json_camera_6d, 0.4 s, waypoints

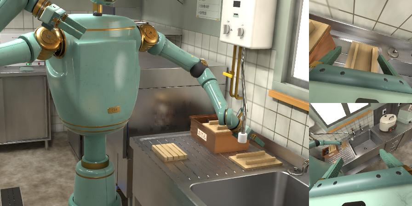R -236 -226 1309, 84 50 20, 5 31 -95, 110. L 465 172 1929, 70 53 48, 41 25 -88, 110. Base. Camera 1656, 4 -96 -26
{"right": {"position": [-0.236, -0.226, 1.309], "rotation": [0.543, -0.807, -0.235, 0.047, 0.308, -0.950], "gripper": 0.110}, "left": {"position": [0.465, 0.172, 1.929], "rotation": [0.584, -0.811, 0.039, 0.410, 0.253, -0.876], "gripper": 0.110}, "base": [0.000, 0.000, 0.000]}

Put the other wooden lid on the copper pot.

{"right": {"position": [-0.236, -0.226, 1.309], "rotation": [0.542, -0.807, -0.235, 0.047, 0.308, -0.950], "gripper": 0.110}, "left": {"position": [0.477, 0.210, 1.915], "rotation": [0.583, -0.812, 0.038, 0.406, 0.250, -0.879], "gripper": 0.110}, "base": [0.000, 0.000, 0.000]}
